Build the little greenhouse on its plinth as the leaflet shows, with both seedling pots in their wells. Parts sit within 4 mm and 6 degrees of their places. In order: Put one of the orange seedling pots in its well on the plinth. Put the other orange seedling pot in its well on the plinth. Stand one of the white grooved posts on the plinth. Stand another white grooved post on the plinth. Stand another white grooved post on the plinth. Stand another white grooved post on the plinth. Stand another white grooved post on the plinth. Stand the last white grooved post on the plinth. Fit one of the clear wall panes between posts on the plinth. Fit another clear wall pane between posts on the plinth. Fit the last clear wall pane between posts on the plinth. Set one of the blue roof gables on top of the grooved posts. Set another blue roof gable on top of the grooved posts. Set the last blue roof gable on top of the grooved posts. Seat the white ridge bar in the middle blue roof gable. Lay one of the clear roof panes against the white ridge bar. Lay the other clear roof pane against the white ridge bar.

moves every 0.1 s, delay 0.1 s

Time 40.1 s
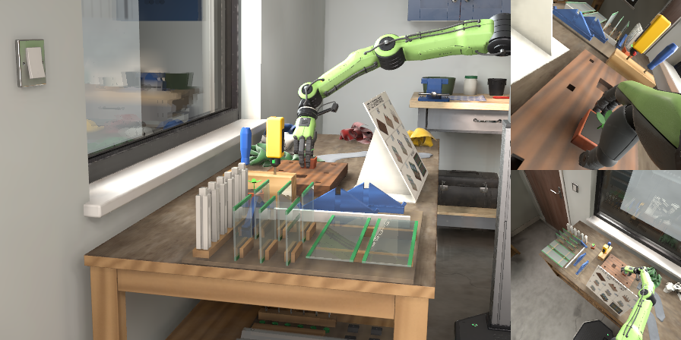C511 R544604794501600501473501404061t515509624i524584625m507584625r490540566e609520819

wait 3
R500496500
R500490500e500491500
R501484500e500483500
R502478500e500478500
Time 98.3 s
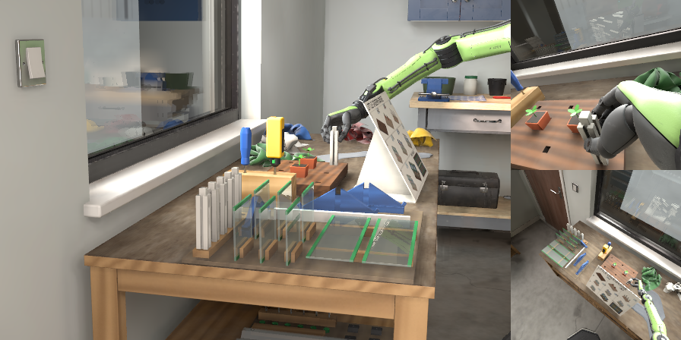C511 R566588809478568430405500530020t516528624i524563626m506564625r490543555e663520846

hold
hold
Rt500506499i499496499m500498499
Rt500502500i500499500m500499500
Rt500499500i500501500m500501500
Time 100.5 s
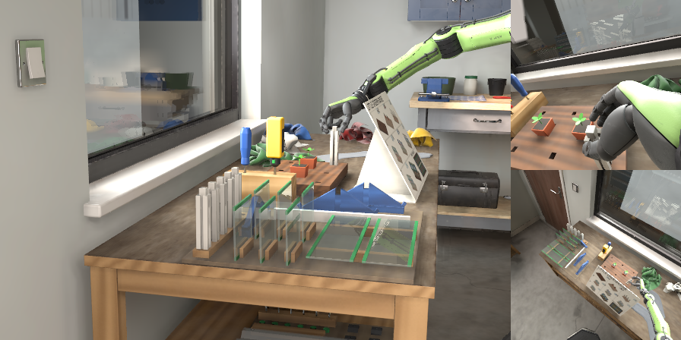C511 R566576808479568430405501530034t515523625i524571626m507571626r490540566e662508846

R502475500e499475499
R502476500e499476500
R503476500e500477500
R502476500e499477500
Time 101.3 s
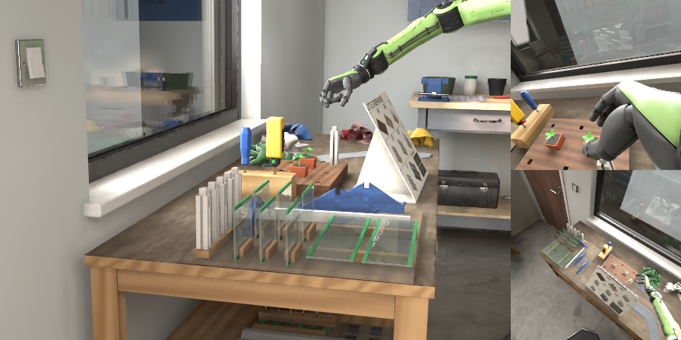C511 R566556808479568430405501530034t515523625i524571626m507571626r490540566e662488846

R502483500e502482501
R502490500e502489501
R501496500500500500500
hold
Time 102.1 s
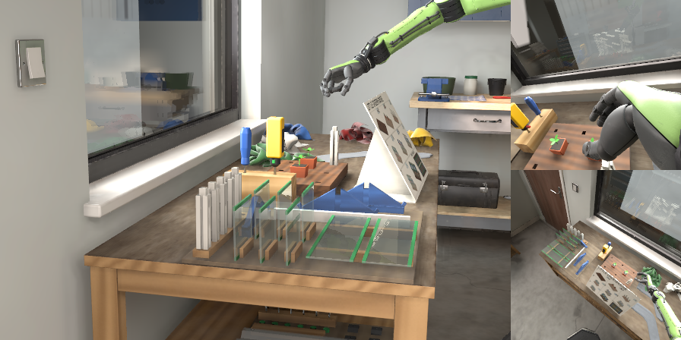C511 R566550808478568430405501530034t515523625i524571626m507571626r490540566e663483846

B509500504
B520500509
B532500515
B542501520
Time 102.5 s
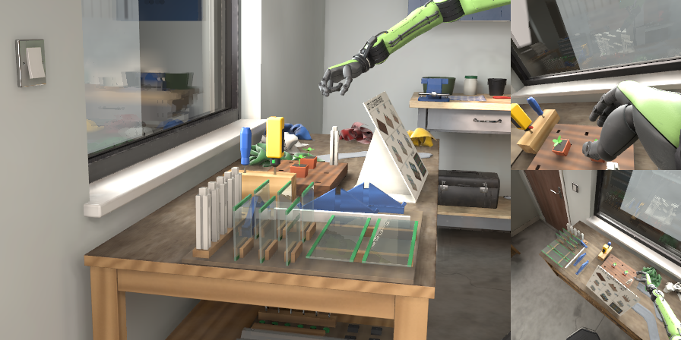C511 R563550802479568430404500529034t515523625i524571626m507571626r490540566e656483838

R498501495 B551501524
B558501526
B563502528
B566502530
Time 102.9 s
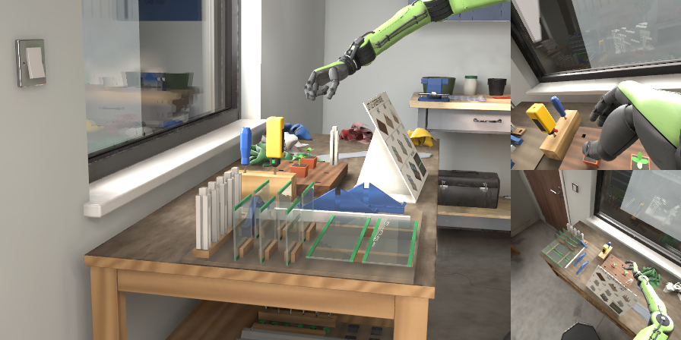C511 R548550767484568429402500522034t515523625i524571626m507571626r490540566e638483809

B566502528
B563502527
R501499500 B559502526
B553501522
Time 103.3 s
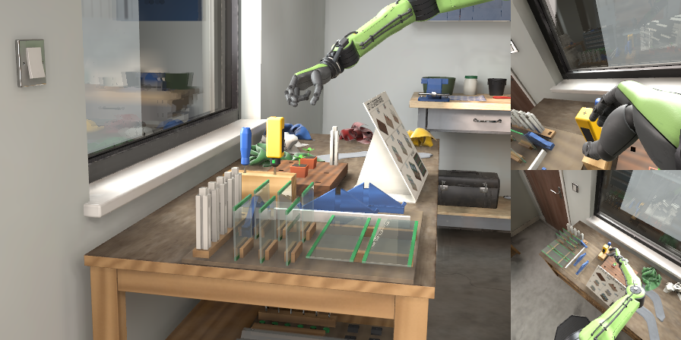C511 R534551724491568428401501513034t515523625i524571626m507571626r490540566e620483775

B545501518
R501499503 B535501515
B524501511
R501499503 B511500504
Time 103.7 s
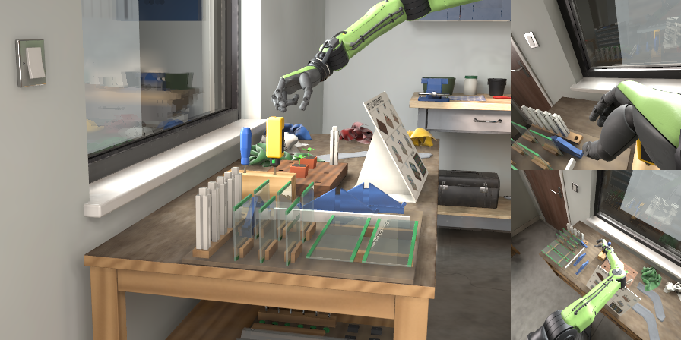C511 R526551697495569427400501507034t515523625i524571626m507571626r490540566e612483755

B506500499
B512500497
B524500496
B536500495
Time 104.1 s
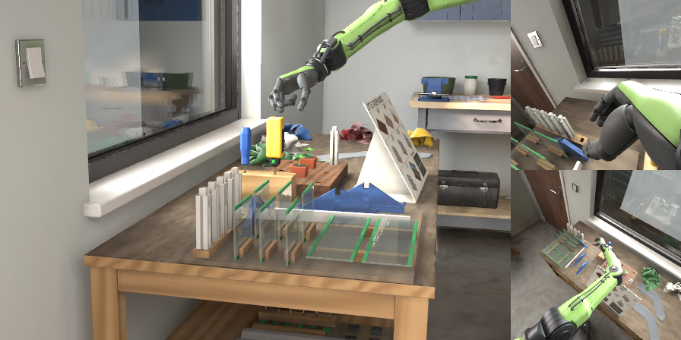C511 R525550695495568427400500508034t515523625i524571626m507571626r490540566e609483751

B547500493
B555500491
B561500489
B564499489
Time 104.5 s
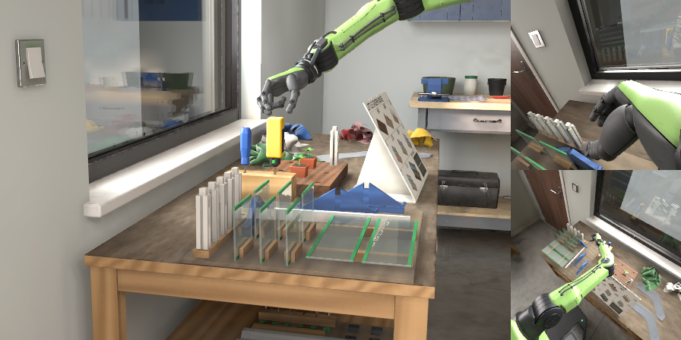C511 R515550678493568427400500510034t515523625i524571626m507571626r490540566e601483733

B566499488
B565499490
B562500492
B557500492
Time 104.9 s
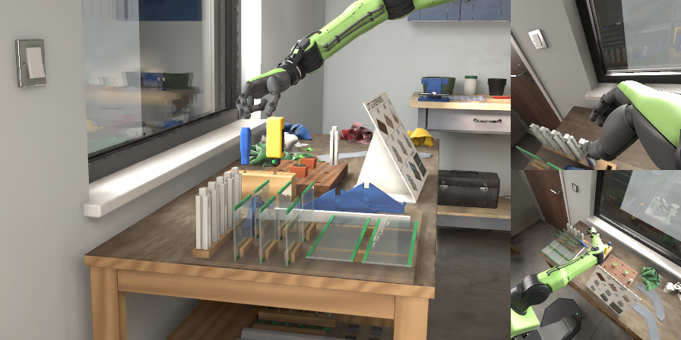C511 R502550660491568428401501513034t515523625i524571626m507571626r490540566e589483712

B550500491
B541500492
B530500495
B519500497
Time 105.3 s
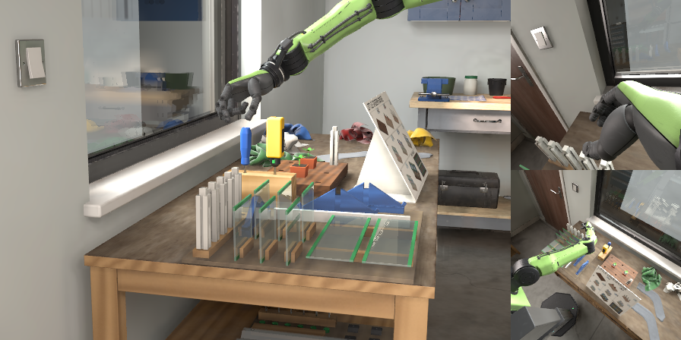C511 R492551646489568428401501515034t515523625i524571626m507571626r490540566e582483698

hold
hold
hold
hold
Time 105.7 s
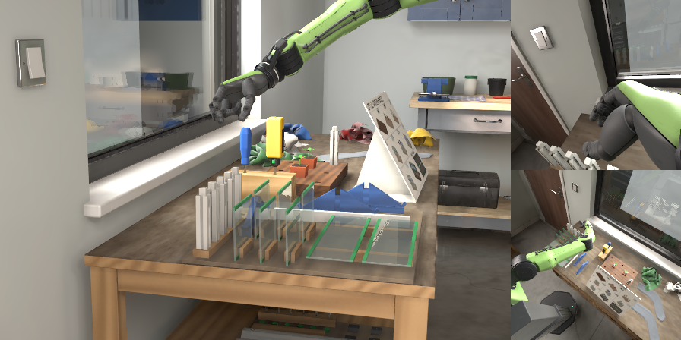C511 R491550645489568428401500516034t515523625i524571626m507571626r490540566e581483697

hold
hold
hold
hold
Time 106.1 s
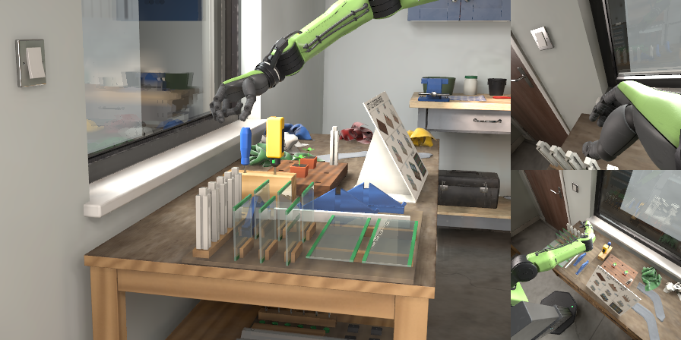C511 R491550645489568428401501515034t515523625i524571626m507571626r490540566e581483697

R502502501500501500500
R505517504499506500500
R507531506498510501500
R506525504499507501500
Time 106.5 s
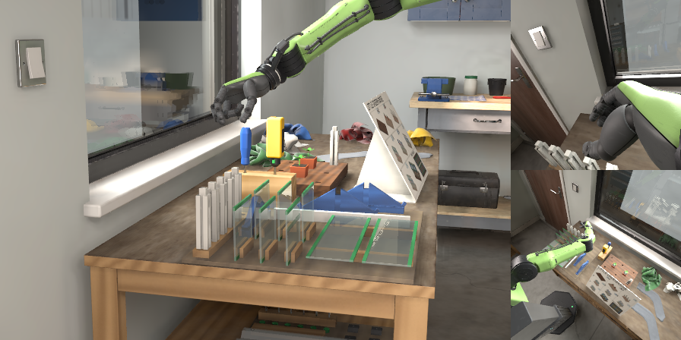C511 R492553645487568428402501519034t515523625i524571626m507571626r490540566e582485697

R503509502500503500500
hold
R500499500500500500500
hold
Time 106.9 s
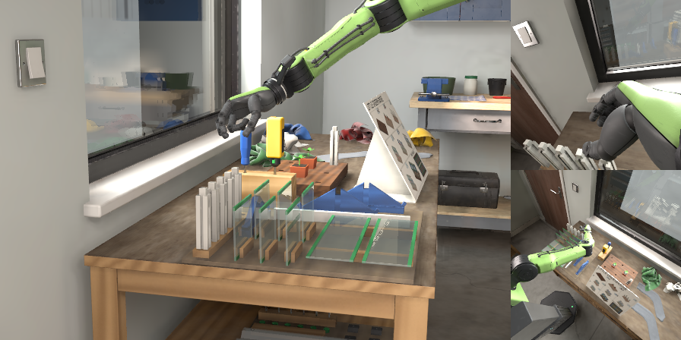C511 R493560647481567428403500526034t515523625i524571626m507571626r490540566e584491698

R500500500
R500504500e500504500
R500510500e500511500
R500517499e500518500
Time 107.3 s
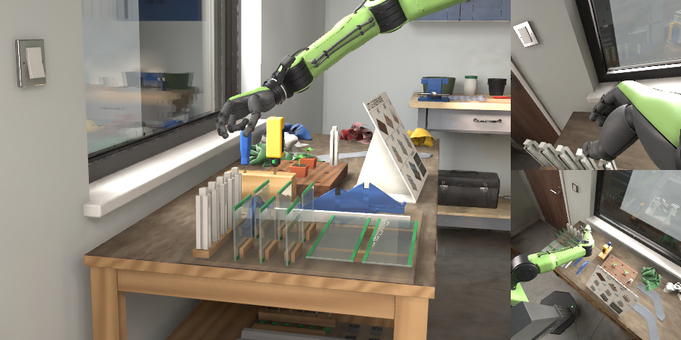C511 R493561647481567428403500525034t515523625i524571626m507571626r490540566e585493698

R500523499e501524500
R500528500e503530500
R500528500e503531499
R499525500e502527499
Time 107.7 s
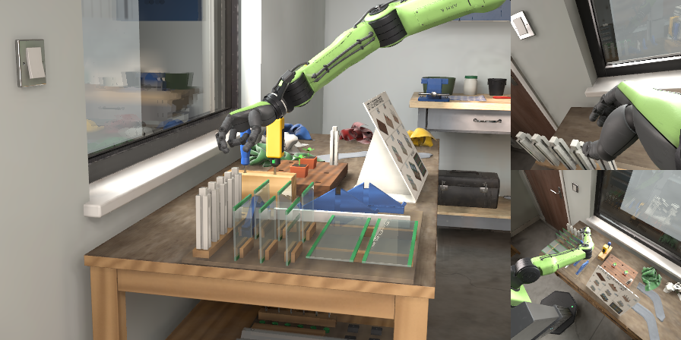C511 R493571647481567428403500526034t515523625i524571626m507571626r490540566e585505698

R499523500e501524500
R499523499e500523500
R499523499e500523500
R499522499e500522500
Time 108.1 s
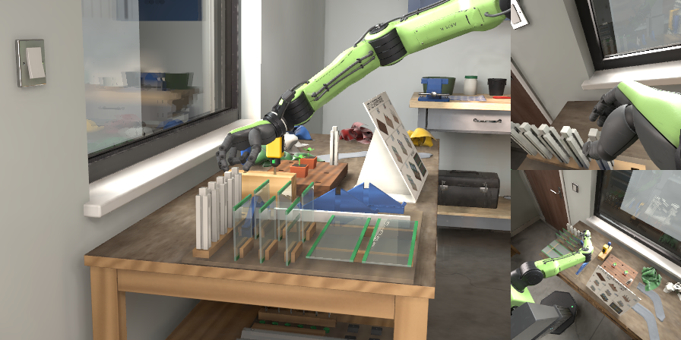C511 R493580647481567428403499526034t515523625i524571626m507571626r490540566e585513698

R499521499e499520500
R499516499e497515500
R500510500e498508500
R500503500
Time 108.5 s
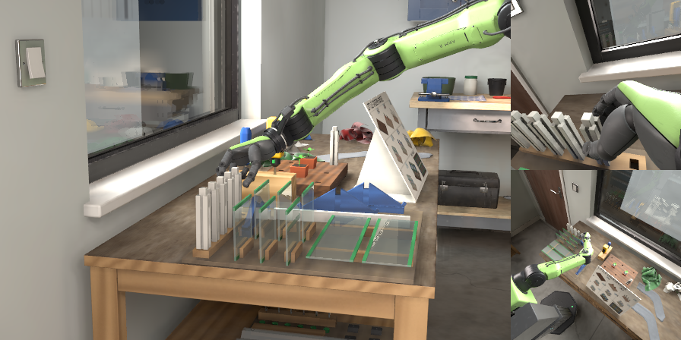C511 R493590647481567428403500525034t515523625i524571626m507571626r490540566e584522698

hold
hold
hold
hold
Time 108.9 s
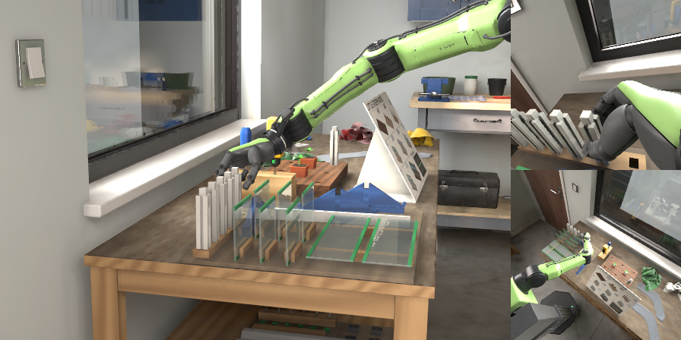C511 R493590647481567428403500525034t515523625i524571626m507571626r490540566e585522698

Rt500506500i500493500m500494500
hold
Rt500506500i500493500m500494500
Rt500506500i500493500m500494500
Rt500501500i500495500m500494500
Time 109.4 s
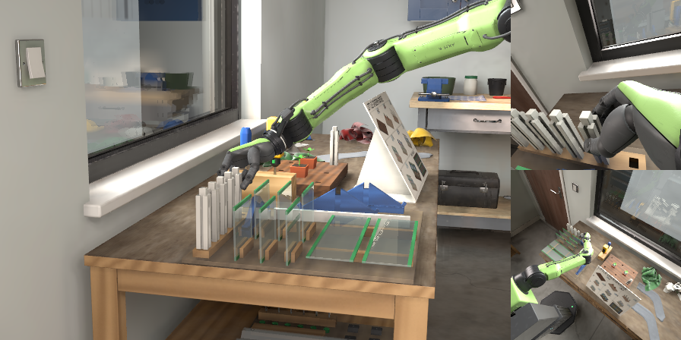C511 R493590647481567428403500525022t515528625i524564626m507565626r490540566e585522698

Rt500503499i500497499m500499499
Rt500508497i499496498m500498498r500500499
Rt501513496i499496498m499498498r500500497
Rt501511497
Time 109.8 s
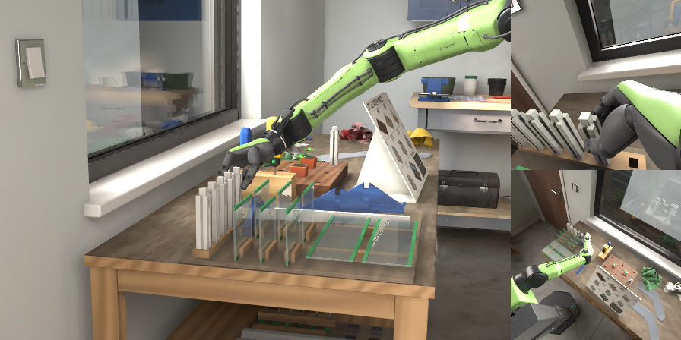C511 R493590647481567428403500525020t515529624i524563626m507564625r490540565e585522698

Ri499494499m500496499r500500497
Rr500500497
Ri499494498
Rr500500497
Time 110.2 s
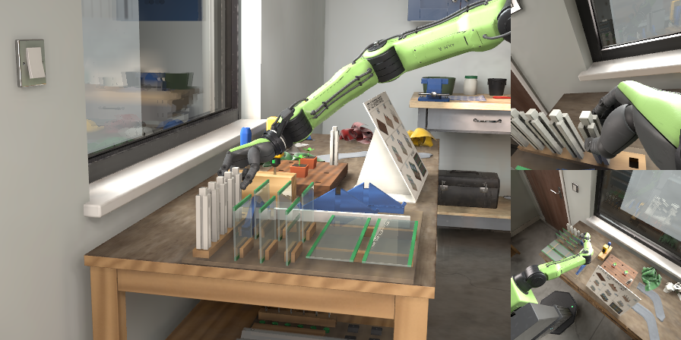C511 R493590647481567428403500525020t515529624i524563626m507564626r490540561e585522698

hold
Rr500501497
hold
R500500500
Rr500501498
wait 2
